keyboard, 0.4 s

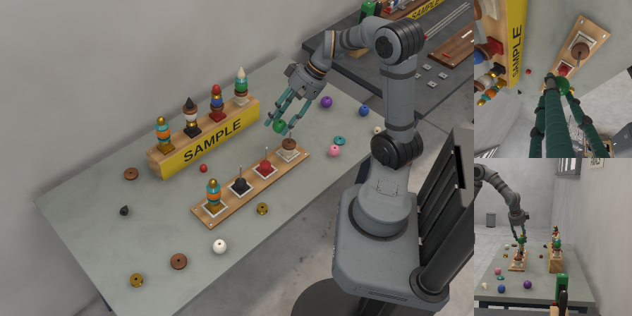R 122 991 985, -49 86 -18, 80 52 30, 54. Base. Camera 2027, 0 76 65, 100 0 0

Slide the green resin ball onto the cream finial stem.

> d35 f2 w18 x3
